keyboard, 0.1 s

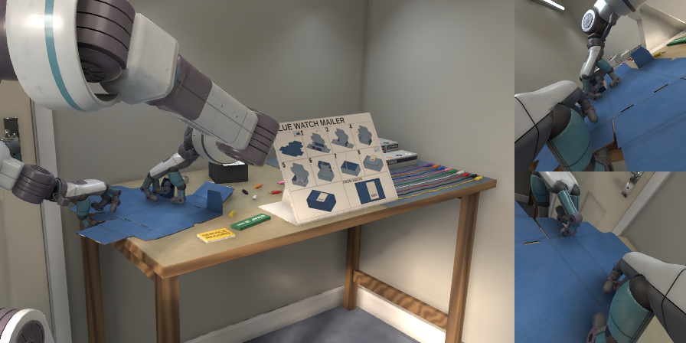R -282 558 1640, 0 100 0, -97 0 25, 23, tips 24 28 131, 25 90 132, 8 55 85. L -431 559 1507, 27 89 36, -54 45 -71, 27, tips 24 -25 133, 25 -91 135, 8 -54 93. Base. Camera 557, 0 26 96, 100 -1 0

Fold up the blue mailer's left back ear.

L> r3 w2 k3 j2
